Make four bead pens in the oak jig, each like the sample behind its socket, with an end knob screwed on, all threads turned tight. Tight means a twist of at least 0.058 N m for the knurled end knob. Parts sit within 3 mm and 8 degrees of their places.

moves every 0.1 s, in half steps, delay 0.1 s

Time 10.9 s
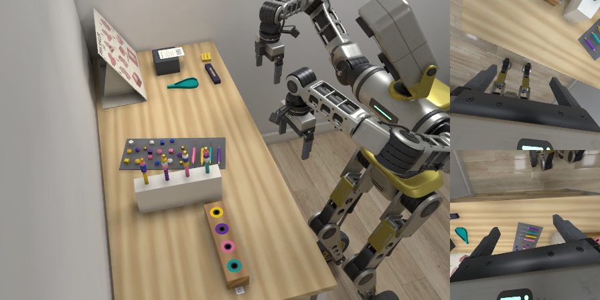C544 R534705554500600500544500410110e576666611 L547711471500600500456500590110e596668420

hold
R500494500 L500494500
R500480500e500482500 L500480500e500482500
R500464500e500464500 L500464500e500464500
R500456500e500454500 L500454500e500454500
R500456500e500456500 L500454500e500456500
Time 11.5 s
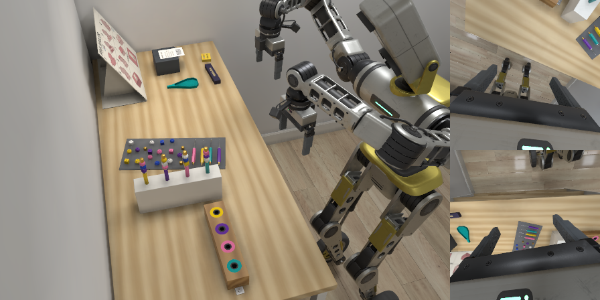C544 R534698554500600500544500410110e576659611 L547704471500600500456500590110e597661420

R500460500e500460500 L500460500e500458500
R500474500e500470502 L500476500e499470498
hold
hold
hold
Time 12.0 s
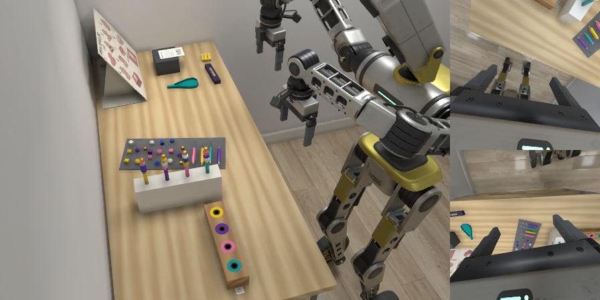C544 R534692554500600500544500410110e576653611 L547698471500600500456500590110e596655419

hold
hold
B500500501
B500500504
B500500510
B500500516
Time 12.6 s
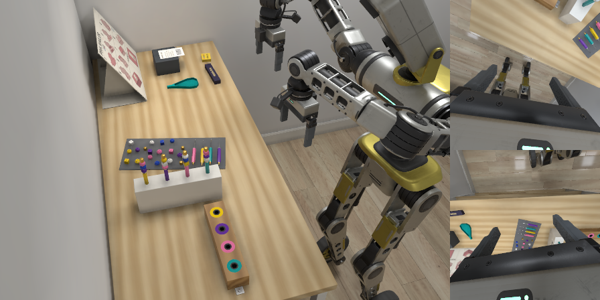C544 R534692553500600500545500411110e576653611 L548698470500600500455500589110e597655419

B500500522
B500500528
B500500534
R500500498 L500500498 B500500539
B500500544
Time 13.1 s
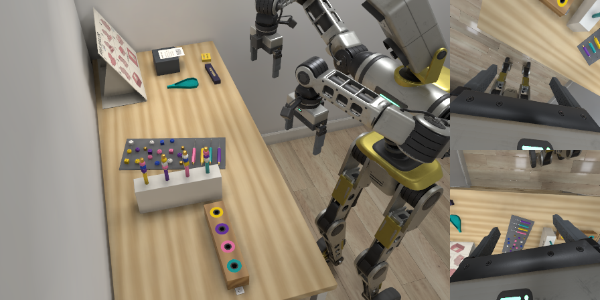C544 R530692542500600500554500416110e567653604 L552698461500600500446500584110e605655416

B500500549
B500500554
B500500559
B500500563
R500500498 B500500567
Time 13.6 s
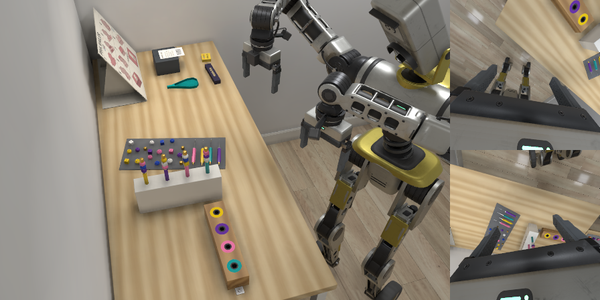C544 R525692519500600500570500428110e550653588 L563698444500600500431500572110e624655410

B500500570
B500500573
B500500576
L502500500 B500500579
B500500581
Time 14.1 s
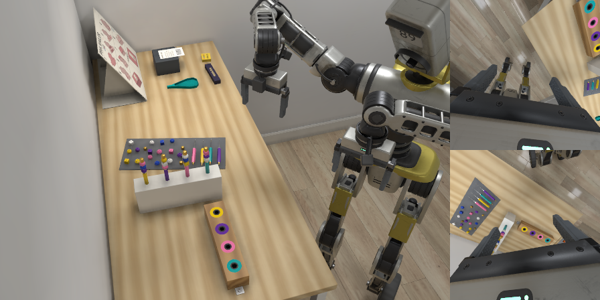C544 R527692486500600500587500450110e532652560 L584698425500600500414500550110e650655409

B500500583
B500500584
B500500585
B500500585
B500500585
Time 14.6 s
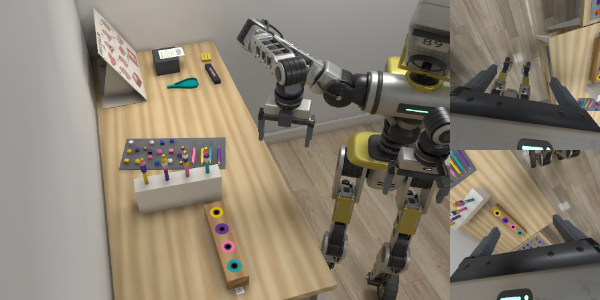C544 R541692448500600500599500483110e520652515 L616698410500600500402500517110e687655420

B500500585
B500500584
B500500583
B500500581
B500500579
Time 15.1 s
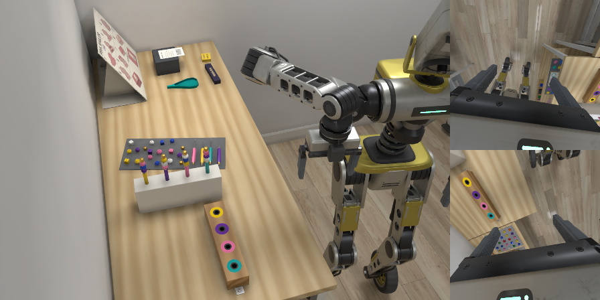C544 R565692420500600500599500515110e524652477 L648698407500600500401500486110e712655438

B500500576
B500500573
B500500570
B500500567
B500500563
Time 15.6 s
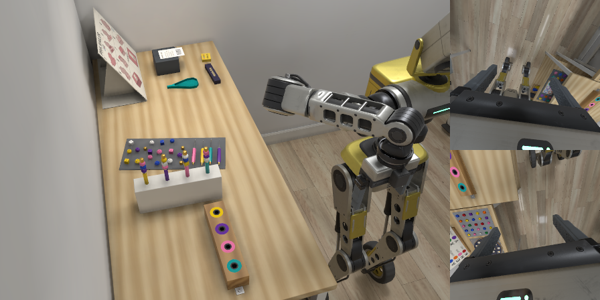C544 R592692402500600500591500541110e537652446 L675698413500600500409500459110e729655460

B500500559
B500500554
B500500549
B500500544
R498500500 B500500539
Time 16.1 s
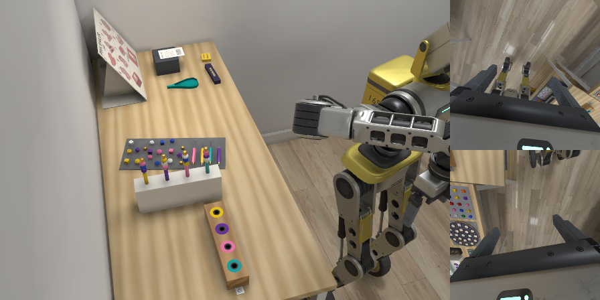C544 R614692395500600500581500558110e551652427 L693698422500600500419500442110e736655478

B500500533
B500500528
L499500498 B500500522
B500500516
R498500500 L498500500 B500500510
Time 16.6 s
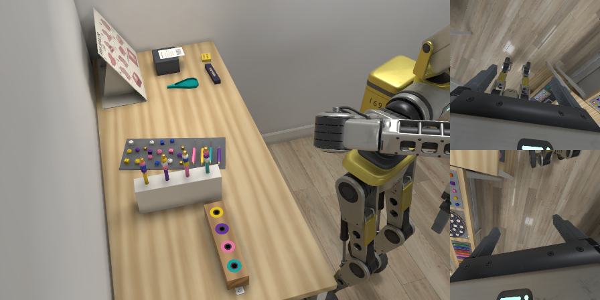C544 R625692393500600500575500566110e558653419 L701698427500600500424500434110e738655487

hold
B492500501
B478500500
B463500500
R494496507 B452500500
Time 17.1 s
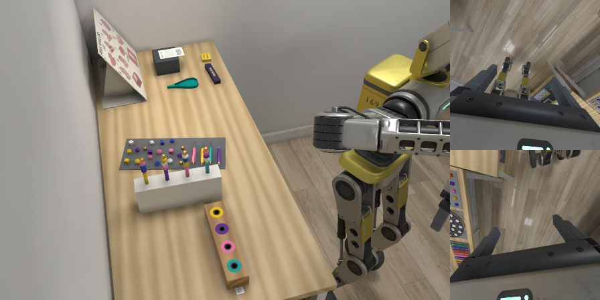C544 R620693398500600500575500567110e554653424 L697699433500600500425500434110e733655495

B446500500
B447500500
B453500500
B464500500
B480500500
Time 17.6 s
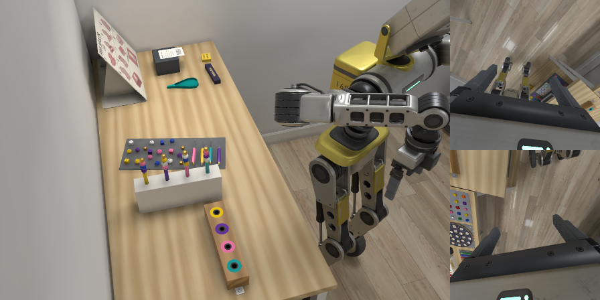C544 R602692419500600499575500567110e537653443 L679698454500600500425500434110e716655514

B495500498
B502500492
B502500483
B500500473
R495498503 L496498501 B499500464
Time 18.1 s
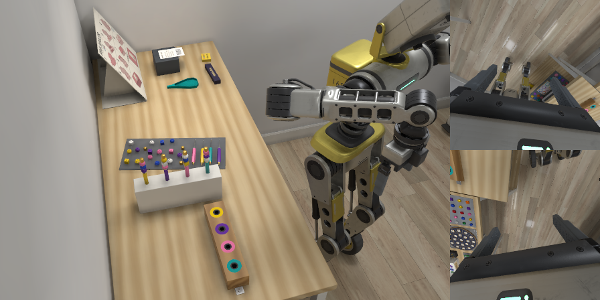C544 R596692420500600500578500563110e532653448 L674698451500600500422500437110e714655511

B499500455
B500500447
L498500500 B500500440
R498500501 B500500434
B500500429
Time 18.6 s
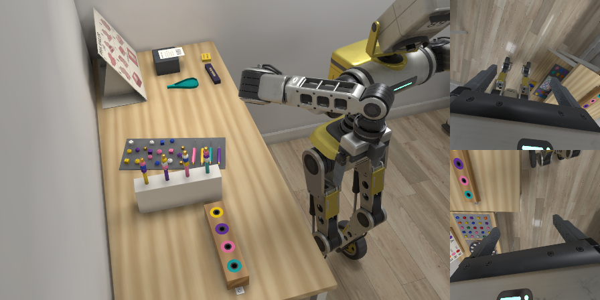C544 R573692427500600500589500546110e515653468 L656698441500600500411500455110e706655491

B500500425
B500500422
B500500420
B500500420
B500500420
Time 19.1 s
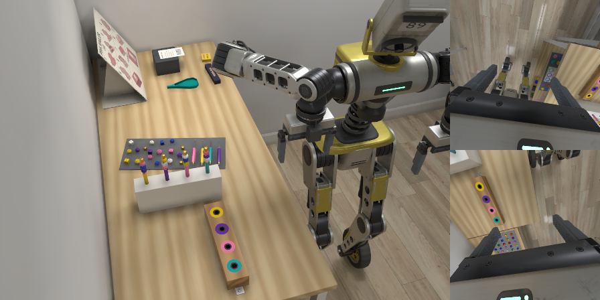C544 R543692445500600500598500517110e500653501 L626698434500600500402500483110e690655467

R500500500 B500500422
B500500425
B500500429
B500500434
B500500440
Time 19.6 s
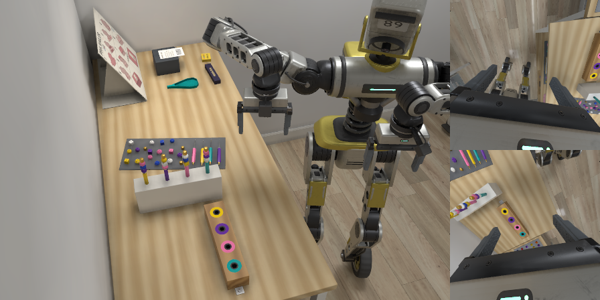C544 R521692469500600500599500490110e495653535 L598698436500600500401500511110e668655450

B500500448
B500500456
R500500498 B500500464
B500500472
L502500499 B500500482
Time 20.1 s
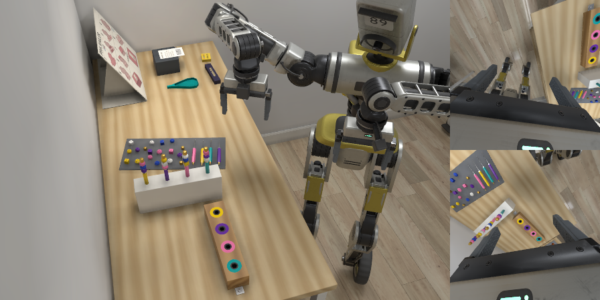C544 R512692485500600500597500474110e497653554 L583698440500600500403500526110e654655443

R502500499 B500500492
hold
hold
hold
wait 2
R502500499500502500500
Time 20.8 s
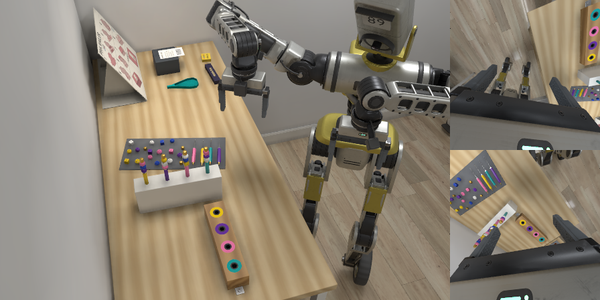C544 R512692486500600500596500473110e497653555 L582698440500600500404500527110e653655442

R507502497499504498500
R512502494497508493500
R518502492496512489500
R523504489495516487500e501498502
R528504486493520484500e503496505
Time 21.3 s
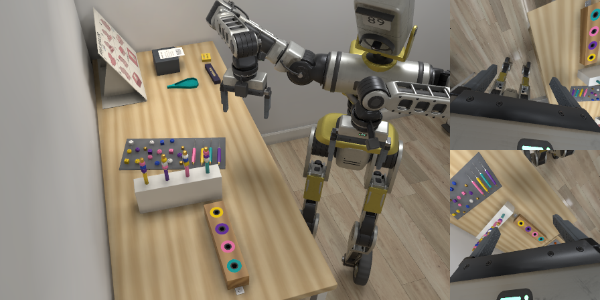C544 R514693485504600498594495467110e497653555 L582698440500600500404500528110e653655442

R534502485494524482500
R539502482495528478500
R543500481496532474500e501498502
R548498478497538470500e505496505
R553494475498542467500e503498505
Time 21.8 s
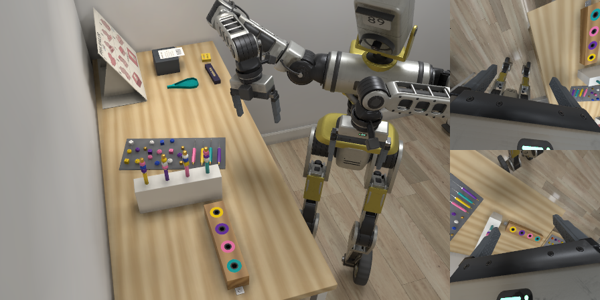C544 R525693480524596489578474444110e498652556 L582698440500600500404500528110e653655442

R553490473500546463500e501500504
R556484472504550458500e503498505
R556480470507554454500e503498505
R553472467509556451500e503498505
R549468464515560446500e503498505
